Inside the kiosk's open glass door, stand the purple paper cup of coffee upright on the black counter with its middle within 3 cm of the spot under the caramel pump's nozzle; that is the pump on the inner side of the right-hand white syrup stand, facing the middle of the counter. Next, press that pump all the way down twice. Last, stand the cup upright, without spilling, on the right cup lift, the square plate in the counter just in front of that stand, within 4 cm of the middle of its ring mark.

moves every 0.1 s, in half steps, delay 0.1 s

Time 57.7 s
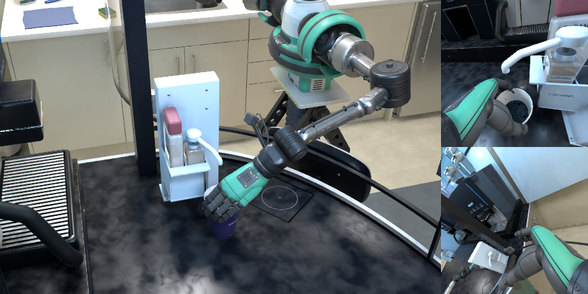C535 R466609640533536413406517471096t515488623i521606624m504606625r487607622l472604602e488657738 L507699486467588534571500570073t516496625i521408625m504407625r487411622l473411609e608648535

Li500508500
Lr500502500
hold
hold
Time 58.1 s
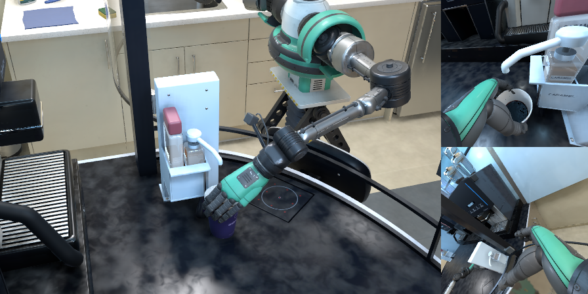C535 R466609640533536413406518471096t515488623i521606624m504606625r487607622l472604602e488657738 L507699486467588534571500570070t516494624i521410625m504408625r487412622l473411609e608648535

hold
Lr500503500
hold
hold
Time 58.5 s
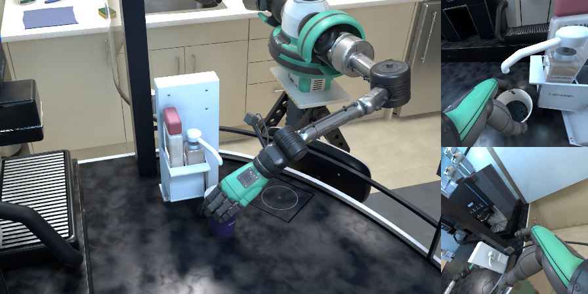C535 R466609640533536413406517471096t515488623i521606624m504606625r487607622l472604602e488657738 L507699486467588534571500570069t516494624i521410625m504408625r487413622l473411609e608648535

hold
hold
L500498500
L502492499
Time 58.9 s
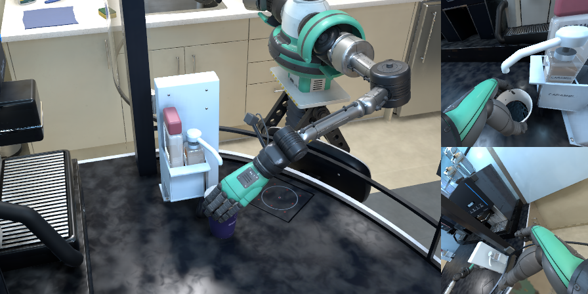C535 R466609640533536413406517471096t515488623i521606624m504606625r487607622l472604602e488657738 L507699486467588534571500570069t516494624i521410625m504408625r487413622l473411609e608648535

L506484498
L515478500501500502500
L520478502
L515484501
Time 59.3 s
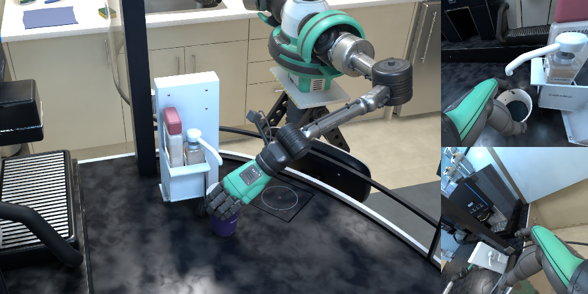C535 R466609640533536413406518471096t515488623i521606624m504606625r487607622l472604602e488657738 L509696486466588534571500570069t515493624i521410625m504408625r487413622l473411609e610645536

hold
hold
L500498500
hold
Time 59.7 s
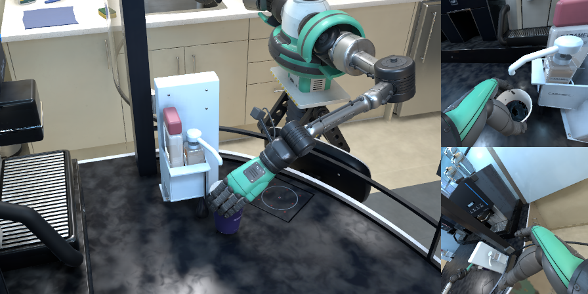C535 R466609640533536413406518471096t515488623i521606624m504606625r487607622l472604602e488657738 L510695486466588534571500570069t515493624i521410625m504408625r487413622l473411609e611645536

hold
hold
hold
hold
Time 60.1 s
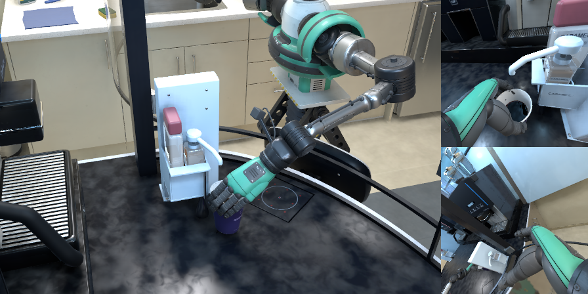C535 R466609640533536413406518471096t515488623i521606624m504606625r487607622l472604602e488657738 L510695486466588534571500570069t515493624i521410625m504408625r487413622l473411609e611645536

hold
hold
hold
hold
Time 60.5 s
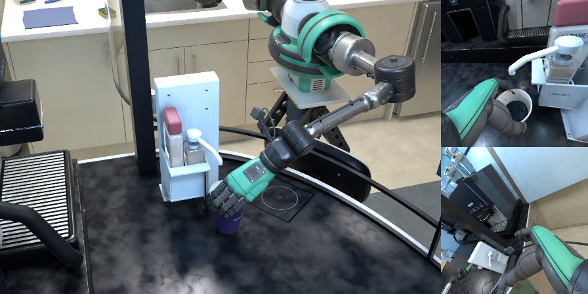C535 R466609640533536413406518471096t515488623i521606624m504606625r487607622l472604602e488657738 L510695486466588534571500570069t515493624i521410625m504408625r487413622l473411609e611645536

hold
hold
hold
hold
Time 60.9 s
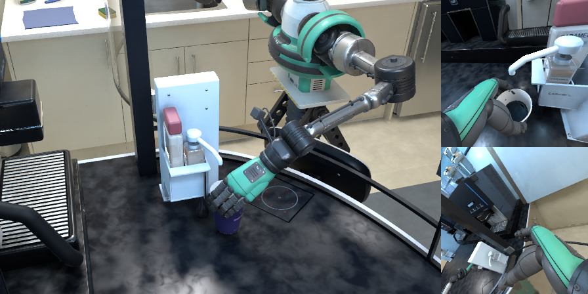C535 R466609640533536413406518471096t515488623i521606624m504606625r487607622l472604602e488657738 L510695486466588534571500570069t515493624i521410625m504408625r487413622l473411609e611645536

hold
hold
hold
hold
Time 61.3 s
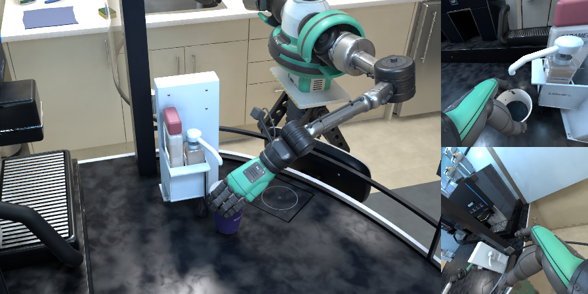C535 R466609640533536413406518471096t515488623i521606624m504606625r487607622l472604602e488657738 L510695486466588534571500570069t515493624i521410625m504408625r487413622l473411609e611645536

hold
hold
hold
hold
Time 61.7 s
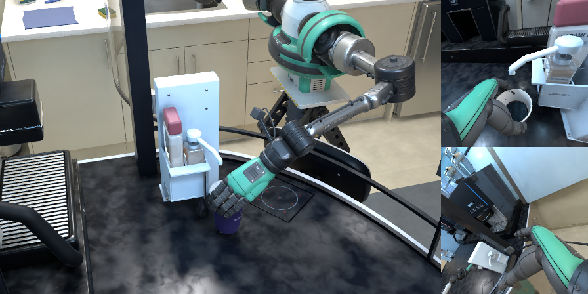C535 R466609640533536413406518471096t515488623i521606624m504606625r487607622l472604602e488657738 L510695486466588534571500570069t515493624i521410625m504408625r487413622l473411609e611645536

hold
L515496514499502498500t502491500
L532494530499504498500
L550492545499506498500
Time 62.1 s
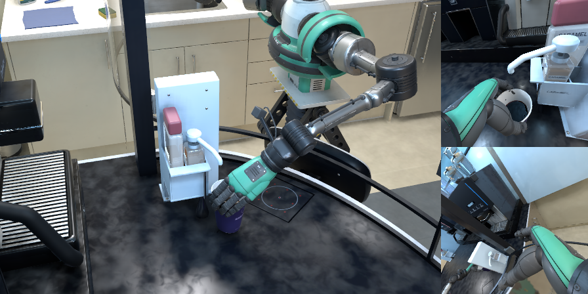C535 R466609640533536413406518471096t515488623i521606624m504606625r487607622l472604602e488657738 L512695487467588534572500569069t516493624i521410625m504408625r487413622l473411609e611644537

L562492556500508500500t501489499i500509500m500505500l500503500
L570492562500510500500
L573494563500510500500
L573496563500508500500
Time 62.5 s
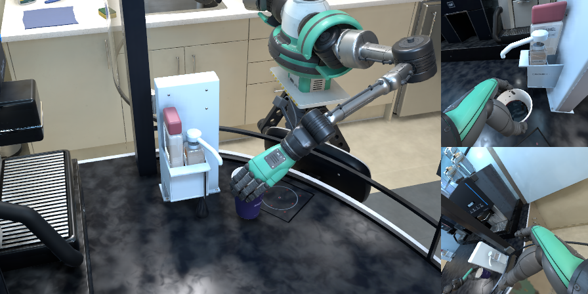C535 R466609640533536413406518471096t515488623i521606624m504606625r487607622l472604602e488657738 L527694500469588535576500565067t516493624i521411625m504410625r487413622l473414609e626633547

L567498560500508500500t500488500m500502500r500503500
L561500554502508499500
L552504546502508499500
L543510537501508497500
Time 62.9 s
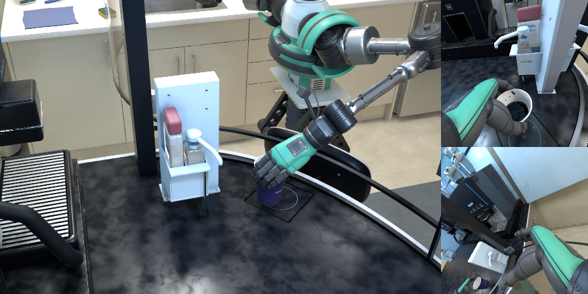C535 R466609640533536413406518471096t515488623i521606624m504606625r487607622l472604602e488657738 L538694511470588537578500562067t516493624i521412625m504410625r487414622l473414609e635631555

L531516526501508497500
L517520515502506499500
L506520506500504500500
L501512502
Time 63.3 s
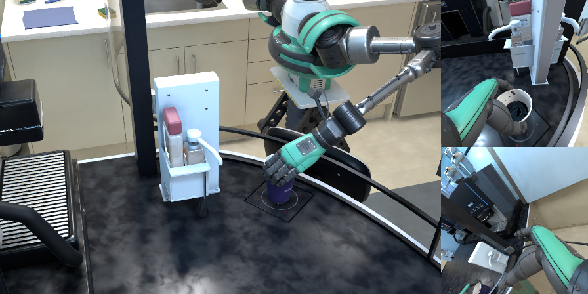C535 R466609640533536413406518471096t515488623i521606624m504606625r487607622l472604602e488657738 L544698516472588538581500558067t516492624i521412625m504410625r487414622l473414609e640633560

hold
hold
Lt499489500m500503500
hold
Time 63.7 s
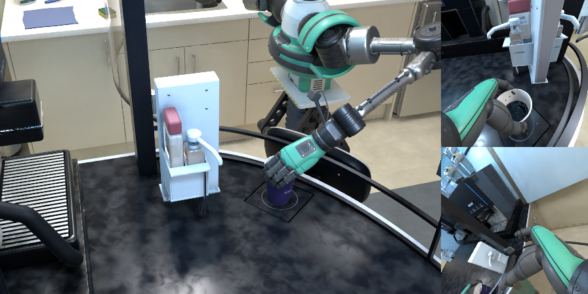C535 R466609640533536413406518471096t515488623i521606624m504606625r487607622l472604602e488657738 L544699516473588538581500558067t516493624i521412625m504410625r487414622l473414609e640633559

hold
hold
L500500500t500490500i500506500m500502500
Lt500495500i500503500m500501500r500501500
